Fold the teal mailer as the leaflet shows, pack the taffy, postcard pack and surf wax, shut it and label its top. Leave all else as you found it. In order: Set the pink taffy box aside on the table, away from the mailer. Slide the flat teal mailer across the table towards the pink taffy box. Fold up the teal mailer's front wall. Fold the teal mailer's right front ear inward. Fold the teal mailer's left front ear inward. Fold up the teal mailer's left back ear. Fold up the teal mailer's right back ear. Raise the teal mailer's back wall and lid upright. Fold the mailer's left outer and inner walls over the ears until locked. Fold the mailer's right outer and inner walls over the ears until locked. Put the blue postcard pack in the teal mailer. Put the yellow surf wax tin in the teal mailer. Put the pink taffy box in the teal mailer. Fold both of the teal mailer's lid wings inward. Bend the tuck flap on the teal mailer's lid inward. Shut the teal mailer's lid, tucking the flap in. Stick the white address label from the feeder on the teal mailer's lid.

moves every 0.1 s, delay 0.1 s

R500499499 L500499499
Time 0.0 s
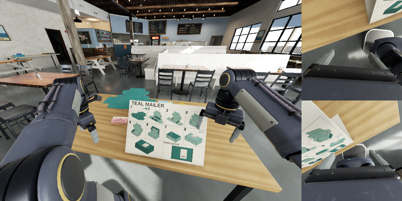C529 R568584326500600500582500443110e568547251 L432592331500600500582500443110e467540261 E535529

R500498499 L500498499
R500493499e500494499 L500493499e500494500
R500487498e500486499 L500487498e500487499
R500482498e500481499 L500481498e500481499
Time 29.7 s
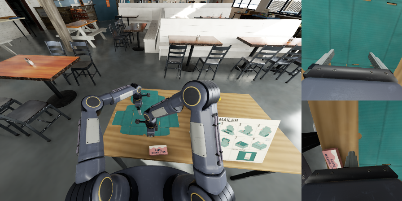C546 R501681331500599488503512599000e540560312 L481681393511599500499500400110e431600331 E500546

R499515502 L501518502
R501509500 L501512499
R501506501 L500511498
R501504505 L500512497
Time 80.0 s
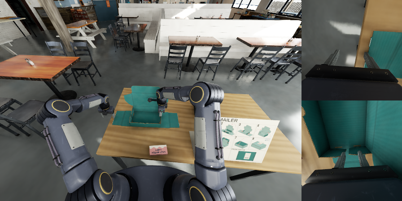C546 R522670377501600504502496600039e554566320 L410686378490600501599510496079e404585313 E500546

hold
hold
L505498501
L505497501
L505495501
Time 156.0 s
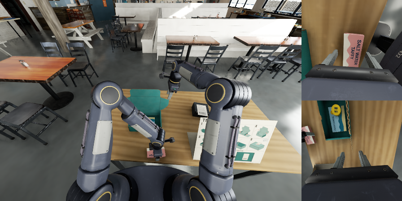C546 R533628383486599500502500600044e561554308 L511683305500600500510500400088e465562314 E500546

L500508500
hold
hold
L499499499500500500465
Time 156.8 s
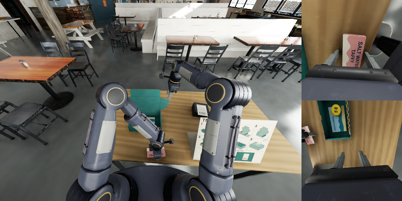C546 R533628383486599500502500600044e561554308 L511686305500600500510500400059e467564315 E500546

hold
hold
hold
L500500499500500500493
L500500499500500500504
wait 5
L499489499
L499477501500498500500
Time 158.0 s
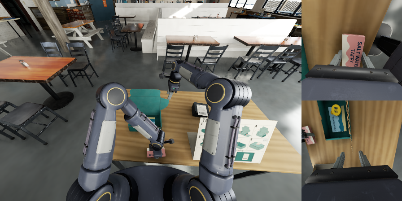C546 R533628383486599500502500600044e561554308 L511686305500600500510500400058e466563314 E500546

L498468511500487500500
L496465522500475500500
L495463529500469500500
L496465532500468500500e477489490
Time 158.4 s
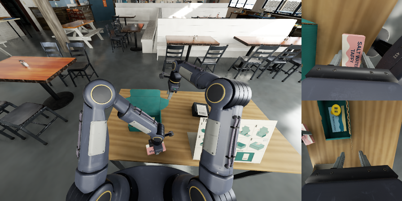C546 R534628383486599500502500600044e561554308 L510671312500600500535500406058e455555309 E500546

L495472535500468500500e483494494
L494479539500469500500e490498497
L494487542501469500500e496502502
L493494545501468500500
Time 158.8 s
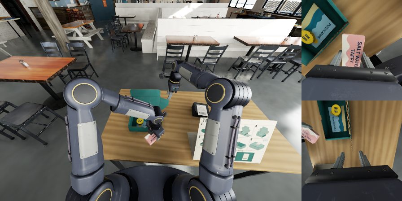C546 R534628383486599500502500600044e561554308 L508660329500600500575500434058e449554307 E500546

L493499545500469500500
L493499546500469500500
L493499547501468500500
L493499543501470500500
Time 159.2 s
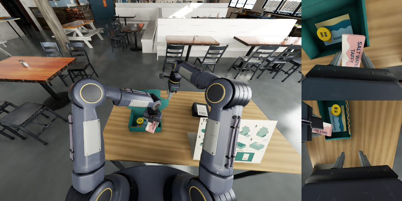C546 R534628382486599500502500600044e561554307 L504660352500600499599500484058e452558312 E500546

L496499525501482500500
hold
L500499499
hold
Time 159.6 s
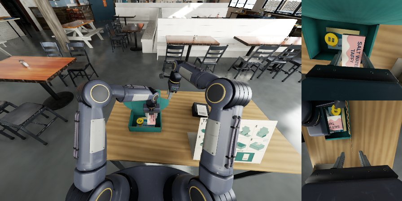C546 R534628382486599500502500600044e561554307 L503660358500600500600500500058e453560313 E500546

L500501500
L500510506
L501520512
L501527510
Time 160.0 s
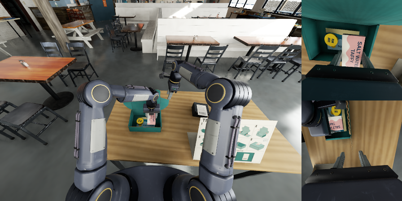C546 R534628382486599500502500600044e561554308 L503663361500600500600500499058e455564317 E500546

L500528504
L500530501
L500527500
L499521499
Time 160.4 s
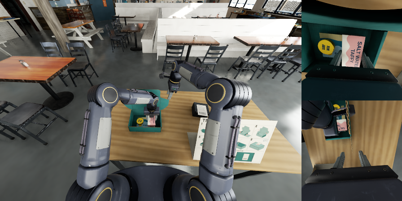C546 R534628382486599500502500600044e561554307 L503676363500600500600500499058e458570321 E500546

L499513499
L500507499
L500505499500500500513e498506504
hold
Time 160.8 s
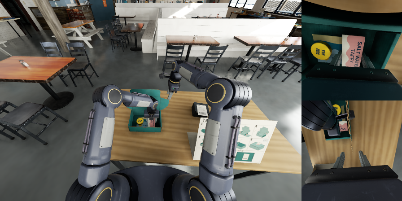C546 R534628382486599500502500600044e561554307 L503682363500600500600500499058e458573323 E500546

hold
hold
hold
hold
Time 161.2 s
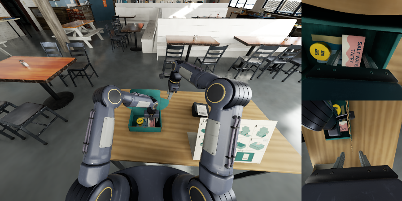C546 R534628382486599500502500600044e561554307 L503683363500600500600500499071e458574323 E500546

hold
hold
L500486499
L499473499
L499468499
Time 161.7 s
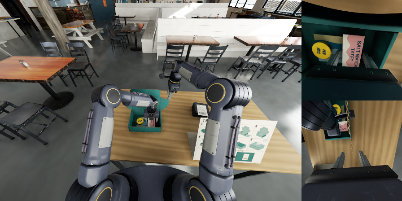C546 R534628382486599500502500600044e561554307 L503677363500600500600500499071e457570321 E500546

L499468499
L500464499
L500458499
L500456499
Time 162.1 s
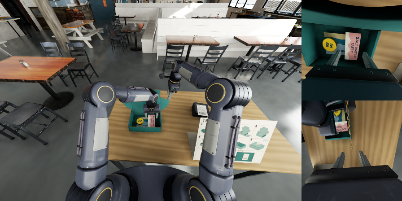C546 R534628382486599500502500600044e561554307 L503661363500600500600500499071e454563316 E500546

L500455499
L500456499
L499457499
L499457499e495492491
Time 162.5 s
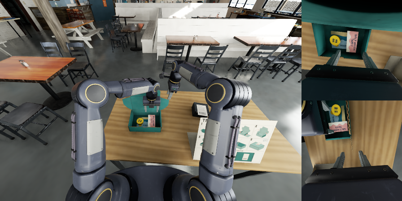C546 R534628382486599500502500600044e561554308 L503641363500600500600500499071e452556309 E500546

L499457498
L495456497500501500500
L491458493500504500474
L483466488501515499500
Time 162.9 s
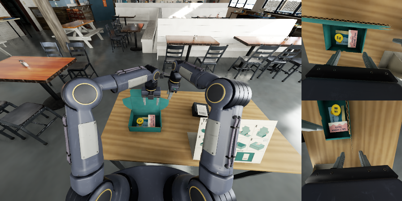C546 R533628382486599500502500600044e561554307 L501622362500600500600500496071e449551304 E500546

L474473483502526498500
L467483479502530498500
L464492478502531498500
L462497479501531498500
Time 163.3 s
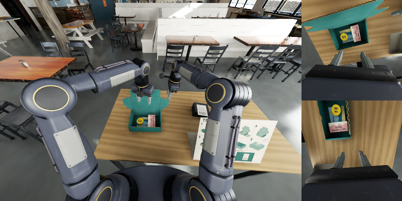C546 R534628382486599500502500600044e561554308 L488614353504600503589498455045e435545292 E500546

L460499482501532498500
L460499492502532498500
L460499504502532498500
L465500518502532498500
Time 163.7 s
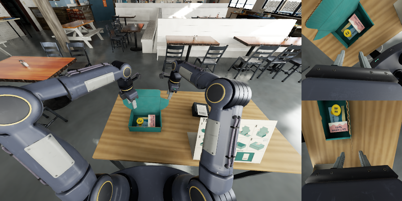C546 R534628383486599500502500600044e561554308 L470614350509600503557497418045e424544283 E500546

L472500529502531498500
L476500535502532498500
L480500536502530498500e492522532
L481500537502523499500
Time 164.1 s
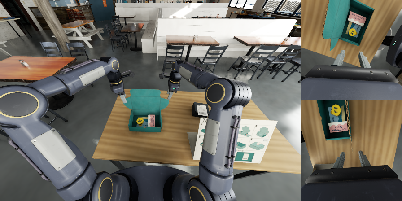C546 R534628383486599500502500600044e561554308 L458614367514599500509499400045e420551292 E500546

L480502538501515500500
L482508536501507500500
L484515532
L489527521
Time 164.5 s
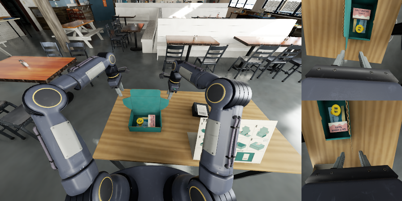C546 R534628382486599500502500600044e561554307 L451618381514599499499499400045e421561305 E500546

L495534509
L499523501
hold
hold
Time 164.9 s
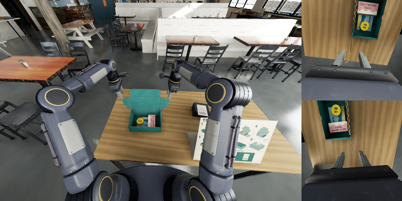C546 R534628382486599500502500600044e561554307 L449628383514599499500499400045e420564308 E500546

hold
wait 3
L501499498
hold
hold
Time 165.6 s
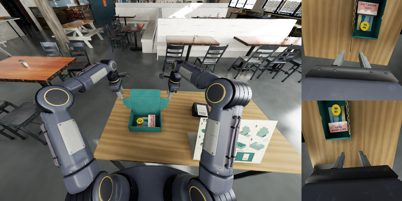C546 R534628382486599500502500600044e561554307 L450628383514599500500500400045e420564308 E500546

hold
R498514500 L503514502500501500500
R496529501499500500500 L506528504499501500500
R496531501 L506530503499501500500
R497523499500500500460 L504522500500501500460
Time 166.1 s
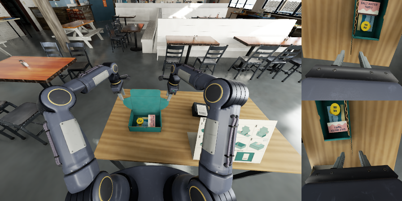C546 R532636383486599499502502600044e560557311 L451636384514599498499498400045e420567311 E500546

R499513498501500500460 L502513498500500500460
R500506498500500500460 L501506498501500500460
R500502499500500500461 L501502499501500500464
hold
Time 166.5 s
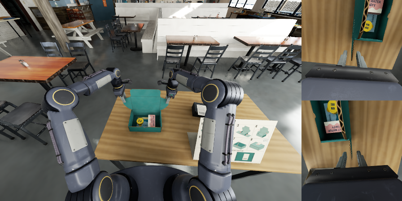C546 R532641383486599499502501600017e560558312 L452641384514599499498499400014e420568312 E500546

hold
R500498498500501500500 L500499498500499500500
R500498496500508500500 L501499496499492500500
R499498493499516500500 L501499493499484500500
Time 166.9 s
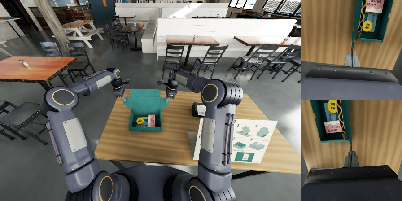C546 R532641382486599499507502600002e560557311 L452641384514599499503498400002e420568311 E500546

R498498491499523499500 L502499491499476501500
R497498489498529499500 L503499489498471501500
R495498489499532499500 L505499488498469501500e503489491
R493498488500532499500 L507499487499468501500e504488491
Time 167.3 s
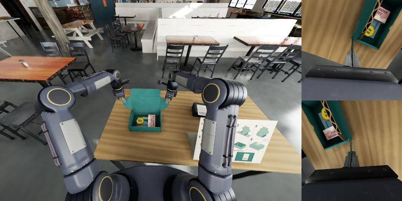C546 R531641379487599502541503591002e557553306 L453641380513599502538497407002e420562306 E500546

R492498488500531499500 L508499488499468501500e507487491
R491499489499532499500 L509499489499468502500e511488493
R489499491499532499500 L510499490499468502500
R489498492500532499500 L511499491499468501500
